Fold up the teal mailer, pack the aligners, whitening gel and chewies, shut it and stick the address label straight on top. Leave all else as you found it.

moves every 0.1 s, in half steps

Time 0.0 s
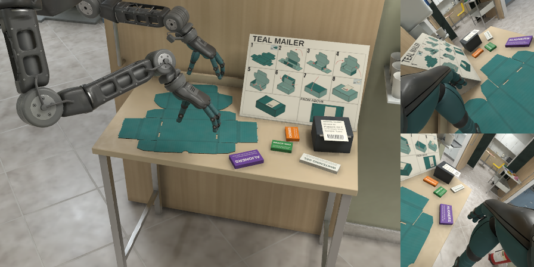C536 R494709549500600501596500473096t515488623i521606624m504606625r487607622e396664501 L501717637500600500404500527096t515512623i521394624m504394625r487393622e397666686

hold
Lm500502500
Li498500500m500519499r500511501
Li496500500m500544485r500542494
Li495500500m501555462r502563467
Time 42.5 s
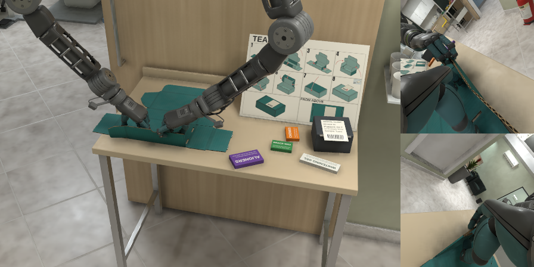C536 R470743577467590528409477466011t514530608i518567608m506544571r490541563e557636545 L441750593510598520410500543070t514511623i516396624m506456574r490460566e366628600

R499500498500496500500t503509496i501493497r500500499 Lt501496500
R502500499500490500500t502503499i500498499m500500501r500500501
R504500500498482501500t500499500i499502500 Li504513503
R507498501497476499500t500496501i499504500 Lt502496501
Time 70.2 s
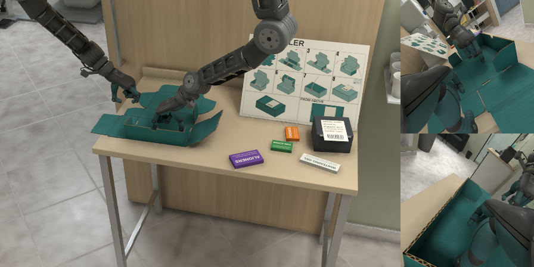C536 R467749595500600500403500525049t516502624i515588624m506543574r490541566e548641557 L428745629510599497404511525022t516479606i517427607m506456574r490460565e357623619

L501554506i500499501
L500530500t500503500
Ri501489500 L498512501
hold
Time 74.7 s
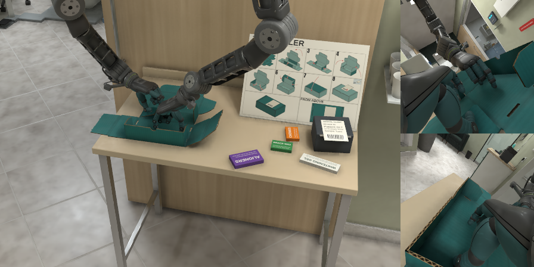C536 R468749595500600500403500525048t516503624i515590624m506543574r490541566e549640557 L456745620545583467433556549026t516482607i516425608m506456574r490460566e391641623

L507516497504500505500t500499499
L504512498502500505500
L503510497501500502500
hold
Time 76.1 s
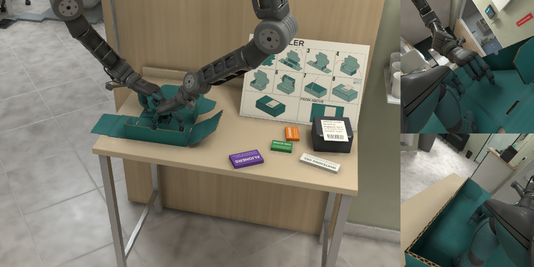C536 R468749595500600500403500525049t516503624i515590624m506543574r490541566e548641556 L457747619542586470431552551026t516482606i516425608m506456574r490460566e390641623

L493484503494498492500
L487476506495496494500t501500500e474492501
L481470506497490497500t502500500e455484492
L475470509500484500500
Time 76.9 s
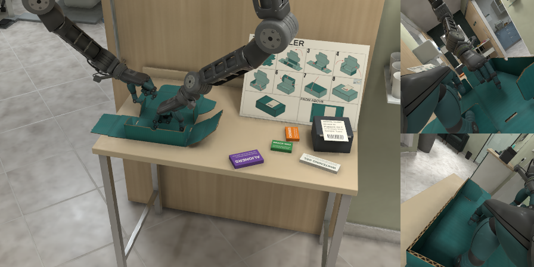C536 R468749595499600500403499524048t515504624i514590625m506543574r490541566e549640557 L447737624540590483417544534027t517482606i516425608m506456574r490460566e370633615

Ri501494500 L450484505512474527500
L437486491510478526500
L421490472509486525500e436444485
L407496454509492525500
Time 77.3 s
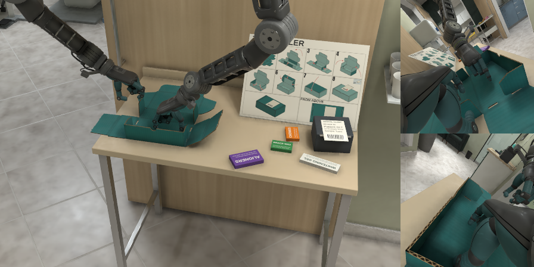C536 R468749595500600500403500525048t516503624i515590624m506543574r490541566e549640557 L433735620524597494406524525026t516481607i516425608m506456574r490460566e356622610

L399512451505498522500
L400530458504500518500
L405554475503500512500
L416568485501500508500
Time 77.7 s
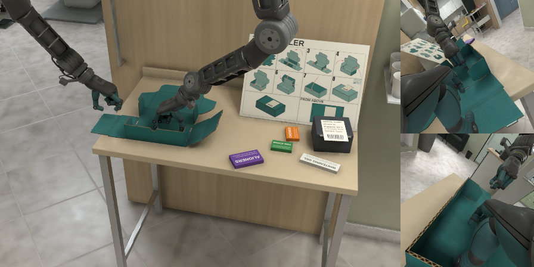C536 R468749595500600500403500525048t516503624i515590624m506543574r490541566e549641557 L412743613513599497404513524026t516481607i516425608m506456574r490460566e352616605

Ri501493501 L438560495502500505500
L459540501502500504500
Ri501493500 L477520502
L492508501
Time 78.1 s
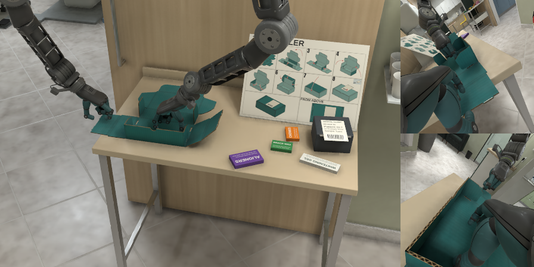C536 R468749595500600500403500525048t516503624i515590624m506543574r490541566e549641556 L404750613511599497404511524026t516481607i516425608m506456574r490460566e357621602

hold
hold
hold
Ri501492501
L498502501499500498500
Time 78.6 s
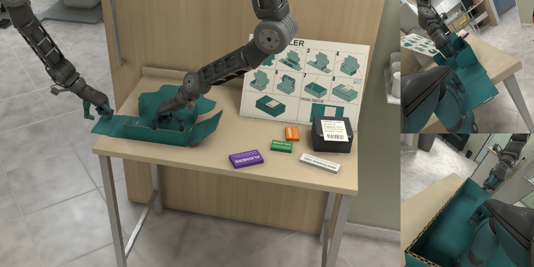C536 R468749595500600500403500525049t516503624i515590624m506543574r490541566e548641556 L404750613511599497404511524026t516481607i516425608m506456574r490460566e357621602

L496504502499500492500
L495510502495500485500
L493518503494500476500
Ri501492502 L495522502493500470500
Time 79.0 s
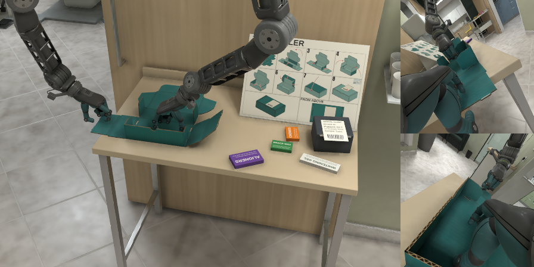C536 R468749595500600500403500525048t516503624i515590624m506543574r490541566e548641556 L404753613524597494406524524026t516481607i516425608m506456574r490460566e362626602

L498522501492500468500
L506516499493500475500
L514510498495500485500
L516504493497502493500
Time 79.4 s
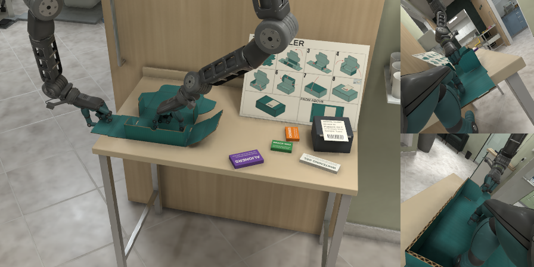C536 R468749595499600500403499525048t516503624i515589625m506543574r490541566e549641557 L407756612539591491411541522026t516481607i517425607m506456574r490460566e375635609

Ri501492500 L521502493
L521496493
L518488496499500498500
L510478498498500496500
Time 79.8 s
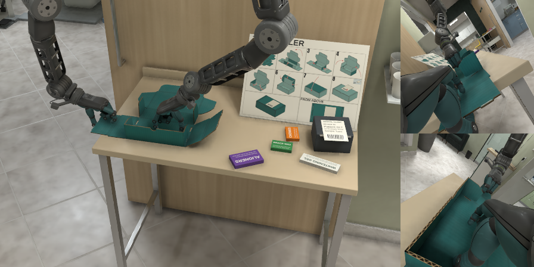C536 R468749595500600500403500525048t516503624i515590624m506543574r490541566e549641556 L411754611541591489412542523026t516481607i516425608m506456574r490460566e375635607

L506472499499498494500e472482491
Ri500492501 L503468497499500492500e470482492
L505468498498500490500
L508470499496500491500
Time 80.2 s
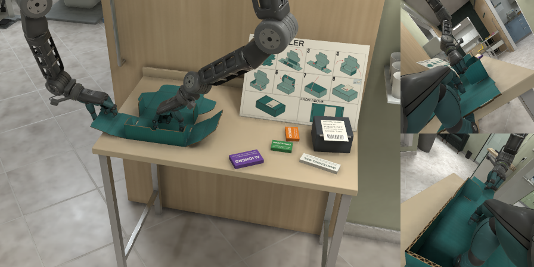C536 R468749595500600500403500525048t516503624i515589624m506543574r490541566e549641556 L413748610546588488415547522026t516482607i516425608m506456574r490460566e370631605

L512470497497500493500t500500499
L514472498499500492500
Ri501492500 L518472496499500492500
L523476496t501500500
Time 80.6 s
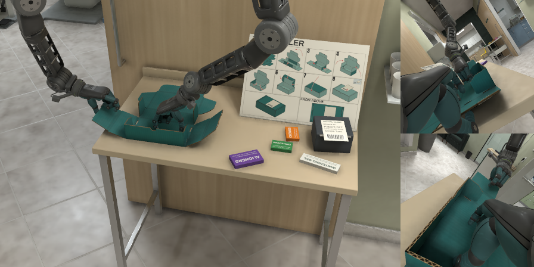C536 R468749595500600500403500525048t516503624i515589624m506543574r490541566e549641557 L417742610551585487417552521026t516482606i516425608m506456574r490460566e366629603

L524482494
L524486494501500502500
L524488494502500505500t500499500
L524486494502500510500
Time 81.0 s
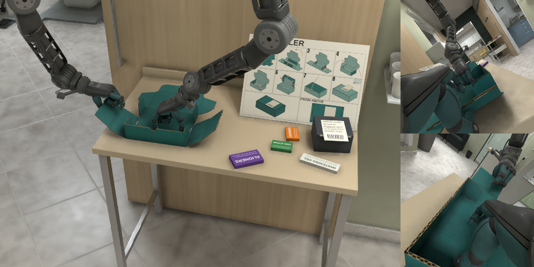C536 R468749595500600500403500525049t516503624i515589624m506543574r490541566e548641556 L422739608548587488416550522026t517482606i516425608m506456574r490460566e363626600

Ri501492501 L525480493504500514500
L530472493505498520500t499499500e461464491
L532464492506500524500
L534462493506500524500
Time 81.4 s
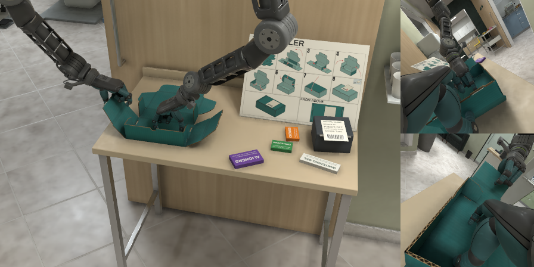C536 R468749595500600500403500525049t516503624i515589624m506543574r490541566e548641556 L428733607535593491410536523026t516482607i516425608m506456574r490460566e356619598

L536464492505500522500
L539470489505500522500
L540478491506500519500t500499499
L532486494505500515500
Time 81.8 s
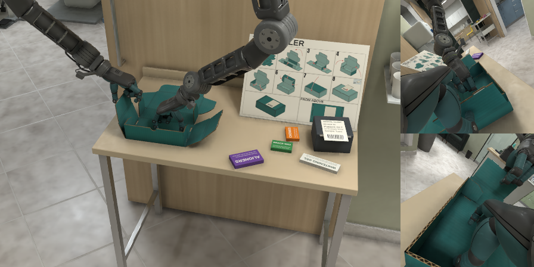C536 R468749595500600500403500525049t516503624i515589624m506543574r490541566e548641556 L435728605520598495405521525026t516481606i516425608m506456574r490460566e350615604

L521490497502500510500
L503494501502498504500e494496525
Ri500492502 L480496505
L458496510499500498500
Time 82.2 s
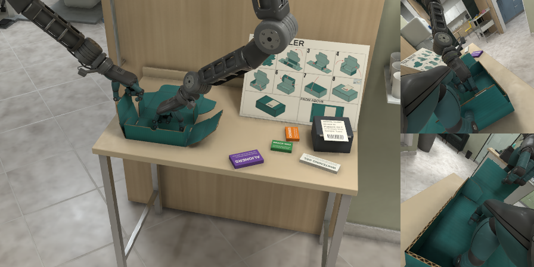C536 R468749595499600500403499525048t516503624i515589625m506543574r490541566e549641556 L434726605518598496405518524025t516481606i516425608m506456574r490460566e349614610

L445492514
L442486517i500501500
Ri501492500 L447478519502500504500t501500500
L472480530501500508500t500499500i500502499
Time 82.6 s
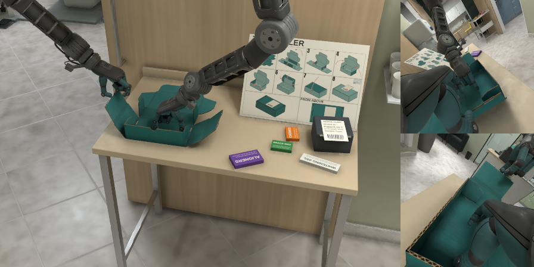C536 R468749595499600500403499525048t516503624i515589625m506543574r490541566e549641557 L423723609517598496405517524025t517481606i516426608m506456574r490460566e344607608

L505490546503500512500t500496500i500504499m500500498r500500498
L532504560504500514500t500492499i501508498m500500497r500500497
L541514563505500515500t500498501i500501501m500500501r500500501
L545522561504500514500t500498500i500503500m500500501r500500501
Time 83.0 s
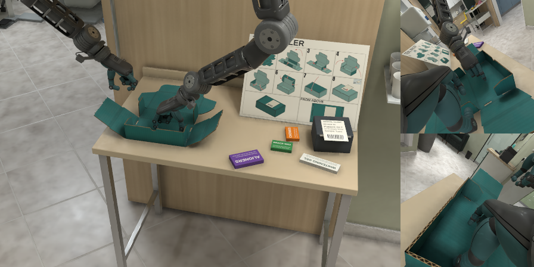C536 R467749595499600500403499525048t516503624i515589624m506543574r490541566e549641557 L430724621507600499403507525018t517476606i517430607m506456574r490460565e345608624

L547528556504500514500i500500501m500500502r500500502
L546536547501500513500i500504499m500500499
Ri501493500 L541540538501500508500t501498500i500501500m500500501
L532540523t501497499i501503499m500500499r500500499
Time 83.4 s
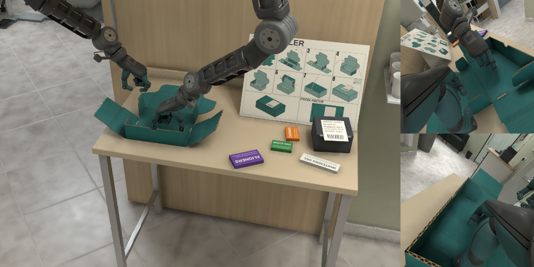C536 R468749595500600500403500525048t516503624i515589624m506543574r490541566e549641557 L439732630500600500403500525015t517474606i517433607m506456574r490460566e354619623

L522532510t500500501i500499501m500500501r500500501
L513524505t500498500i500503500m500500499r500500499
L507514506t500501501i499499501m500500501r500500501
hold
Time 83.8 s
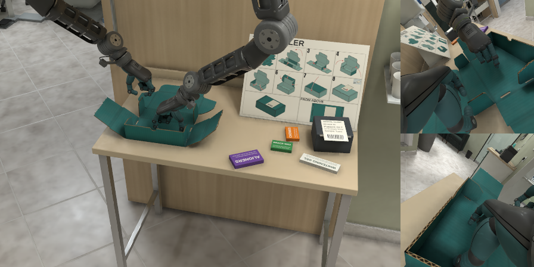C536 R468749595500600500403500525049t516503624i515590624m506543574r490541566e548641556 L442736631500600500403500525013t517473606i517434608m506457574r490460566e359624623

Ri501492501 Lt500501500
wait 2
L498504501t500498499i500502499m500500499r500500499
L498510501t501496499i501504498m500500497r500500497
L498520501t500499500i500502500m500500499r500500499
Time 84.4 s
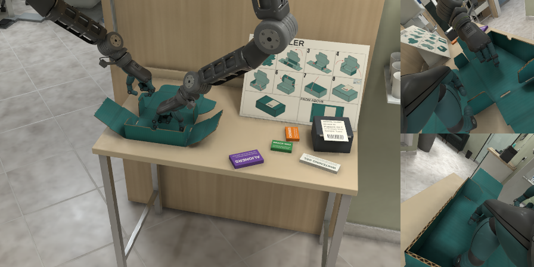C536 R468749595500600500403500525048t516503624i515590624m506543574r490541566e549641556 L441737631500600500403500525012t517472606i518434607m506456573r490460565e359624623

L498526501t500496499i500504499m500500498r500500499
L500528500t500500501i500500501m500500502r500500501
L500526500t500496499i500504499m500500499r500500499
L498522501t500501501i500499501m500500502r500500501
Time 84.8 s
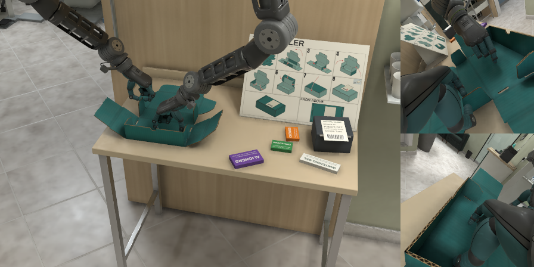C536 R468749595500600500403500525048t516503624i515590624m506543574r490541566e548641556 L442743631500600500403500525008t517470606i518437607m506457573r490460565e362627624

Ri501492501 L498514501
L498508501
Lr500500501
hold
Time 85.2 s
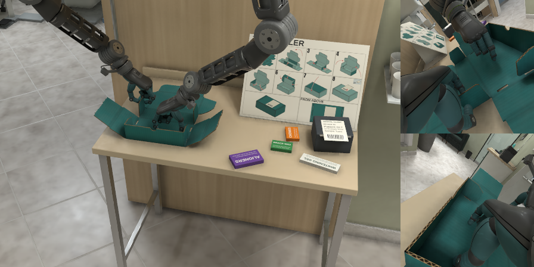C536 R468749595500600500403500525048t516503624i515589624m506543574r490541566e549641556 L442745631500600500403500525009t517471606i518436608m506457574r490460566e364628624

Lt500495500i500505500
hold
Li500505500
Li501505500
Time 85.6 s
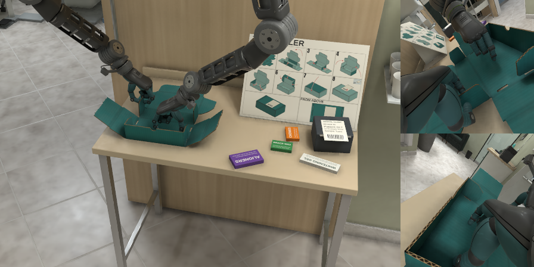C536 R468749595500600500403500525048t516503624i515589624m506543574r490541566e549641556 L442745631500600500403500525002t517466606i518441608m506457574r490460566e364628624

Lt500499500i501505500
Lt500498500i501505500
Lt500497500i500500499
Lt500497500
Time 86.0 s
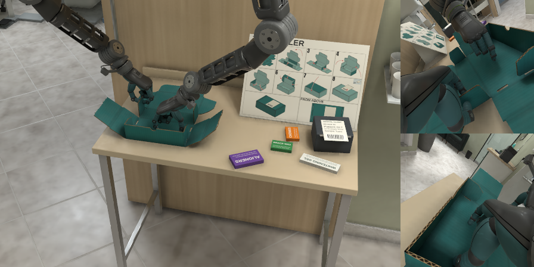C536 R468749595500600500403500525048t516503624i515589624m506543574r490541566e549641556 L442745631500600500403500525000t517463607i519444608m506457574r490460566e364628624

Lt500497500
Lt500497500
Lt500496500
Lt500496500
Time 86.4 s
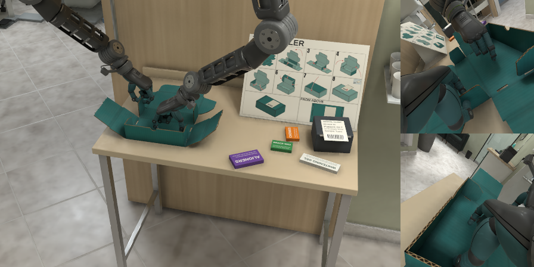C536 R468749595500600500403500525048t516503624i515589624m506543574r490541566e549641556 L442745631500600500403500525000t517460607i519443607m506457574r490460566e364628624

Ri500492502 Lt500498498i500502499
Lt501493494i501508496m500500498r500500497
Ri500492501 Lt502487490i502513492m500500497
Lm500500497r500500497
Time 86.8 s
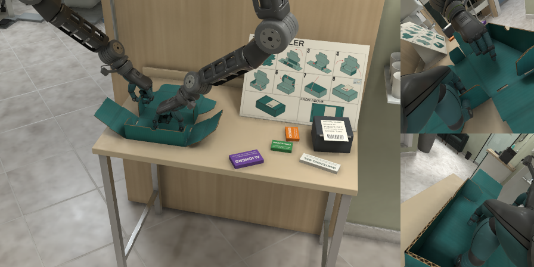C536 R467749595499600500403499524046t515505623i515588625m506543574r490541566e549641557 L442745631500600500403500525000t518459605i521444607m506456572r490460563e364628624

Lt502489493i502511494m500500497r500500497
L497500497t501488493i500512493m500500497r500500497
Ri500494500 L497498497t502486491i501513492m500500497r500500497
Ri501495500 L498494495502500499500t502490494i502510494m500500497r500499497
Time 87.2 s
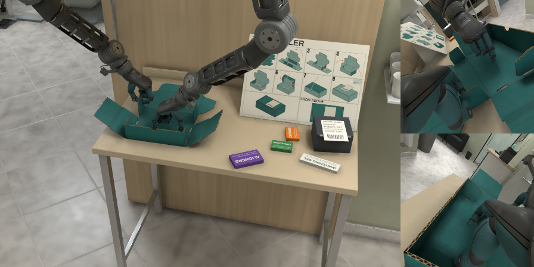C536 R467749595499600500403499524046t515505623i515588625m506543574r490541566e549641557 L441744631500600500403500525000t517459606i519444607m506456568r490460560e364628624

L495490489t502494497i501506497m500500497
L494488483504500500500t502493496i501507496m500500497r500499497
L492486477506500499500t502492495i502509495m500500497
Ri500495500 L492486473t502490494i502510494m500499498r500499498
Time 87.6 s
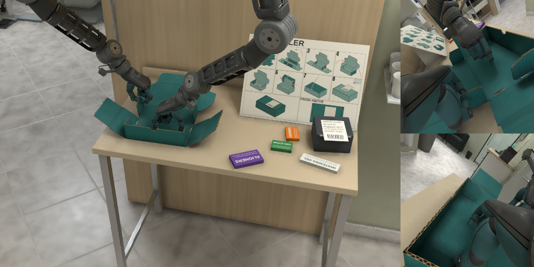C536 R467749595499600500403499524046t515505623i515589624m506543574r490541566e549641557 L441742628501600504403500525000t517459606i519444607m507456564r490458557e361626622

Rt499510500 L491488471504500498500t502488493i502512493m500499498
L491490471504500498500t503487491i503513491m500499499r500499499
L490492467504500500500t503485490i503514490
L491496467504500500500
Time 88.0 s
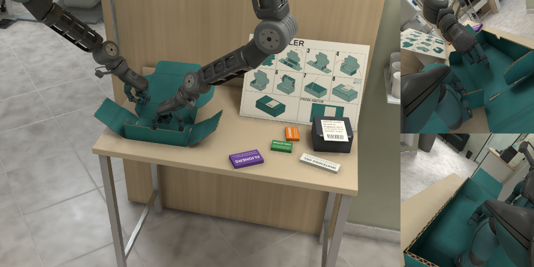C536 R467749595500600500403500524046t515506623i515589624m506543574r490541566e548641556 L439740623502600507403500525000t517458606i519444608m506455563r490457555e359624618

L491498467504500498500t504484490i504516489
L489502466504500498500
Ri499495501 L488504464504500500500
L489508461504500500500
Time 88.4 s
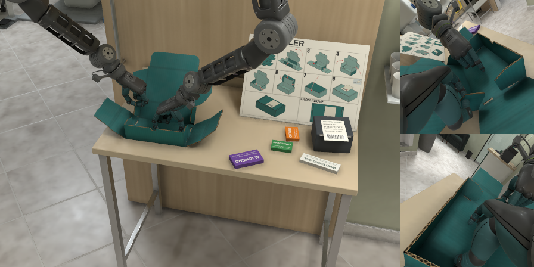C536 R467749595500600500403500524046t514506623i515589624m506543574r490541566e548641556 L438740618503599511403500524000t517458606i519444608m507455563r490457555e357623613

L491512465504500500500
Ri500495501 L489514470504502500500
L489516472504502500500
L490518474504500500500
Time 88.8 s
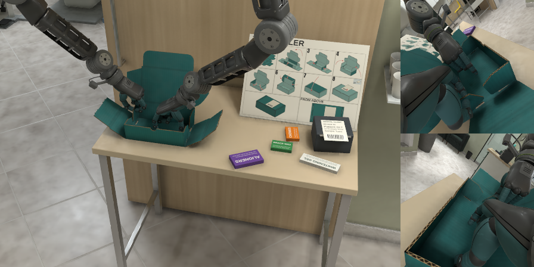C536 R467749595500600500403500524045t514506623i515589624m506543574r490541566e549641557 L437742613504599514403500525000t517459606i519445608m507455563r490457555e357623609

Ri500495501 L493520475505500498500
L492522477505500498500
L492520482504500500500
L493516485503500501500
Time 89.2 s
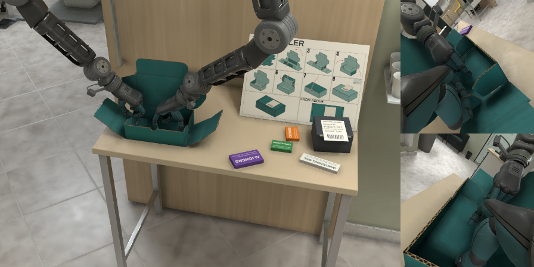C536 R467749595499600500403499524044t514507623i515588624m506543574r490541566e549641557 L436745609505598518403500525000t517459606i519445607m507455563r490457555e359624609

Rt500508501i500496501 L494514487
hold
hold
R509520491i500497501
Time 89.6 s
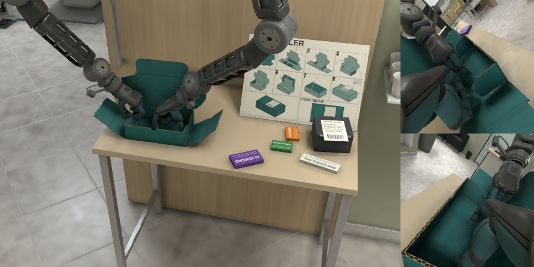C536 R467749595499600500403499524043t514507623i515588625m506543574r490541566e549641557 L436745609505598519403501525000t517459606i519444607m506455563r490457555e359624608

R508510490
R504490485i500498500
R499466483t500505500
R496432482t501496500i500500499
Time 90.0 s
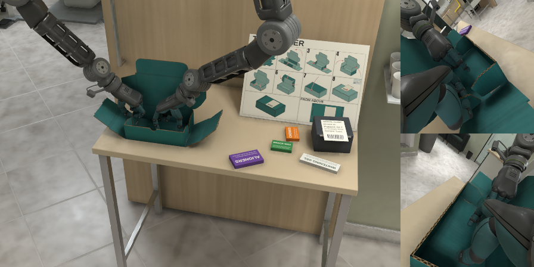C536 R467744593500600500403500524036t513514624i515586625m506543574r490541566e550640553 L436745609505598518403500525000t517459606i519444607m506455563r490457555e359624608

R507412481t502491500i500503500
R531412477t501491500i500503500
R558422474
R587440474i500501499
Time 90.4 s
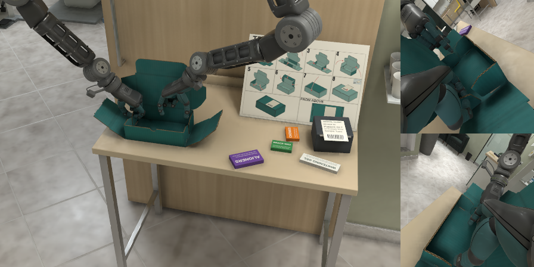C536 R476726588500600500403500524047t515505624i515589625m506543574r490541566e561633542 L436745609505598518403500525000t517459606i519444607m506455563r490457555e359624608

R607454474
R620466479
R623474480
R623482486
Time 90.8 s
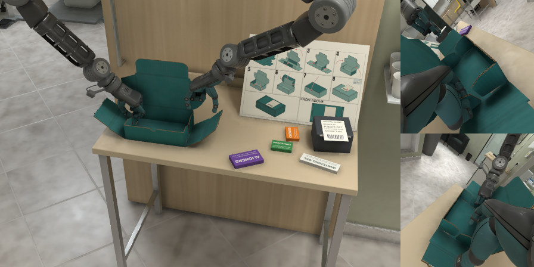C536 R500719584500600500403500524048t515504624i515590624m506543574r490541566e580618540 L436745609505598518403500525000t517459606i519444607m506455563r490457555e359624608

R620490490
R600502492502498504500
R574514493502498505500
R561518494502500505500e520476515
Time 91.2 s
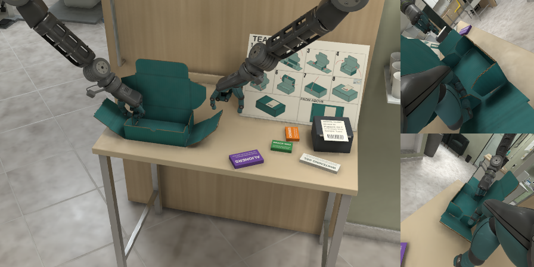C536 R519720583498600502403497523048t515504624i515590624m506543574r490541566e592605545 L436745609505598518403500525000t517459606i519444607m506455563r490457555e359624608

R557522494502502505500e506488495
R548528494504500509500e490504478
R535534495508500512500e477518469
R531536495508500514500e473524468
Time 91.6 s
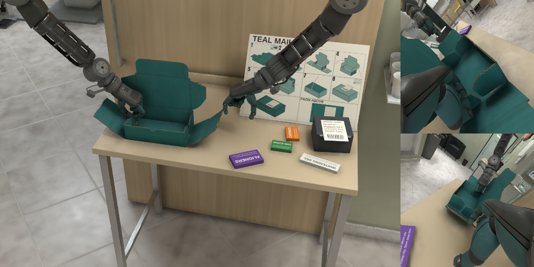C536 R528726583491599506403489524048t515504624i515590624m506543574r490541566e591605542 L436745609505598518403500525000t517459606i519444607m506455563r490457555e359624608

R533538496508500512500e471528474
R532536499508500512500e469532479
R527534497508500512500
R515524495506500508500
